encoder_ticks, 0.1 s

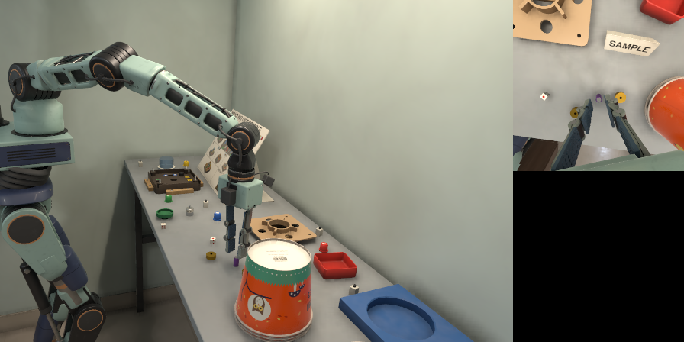R joints 71 73 28 49 -30 64 -61, 362 -584 55, 0 0 -100, 22 -97 0, 29. Torso joints 416. Base. Camera -146 -1307 543, 58 76 -31, 81 -59 7
2858,2883,2361,2601,1709,2771,1351,29,416,0,0,2048

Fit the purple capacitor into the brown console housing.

2853,2889,2355,2594,1714,2769,1378,29,416,0,0,2048
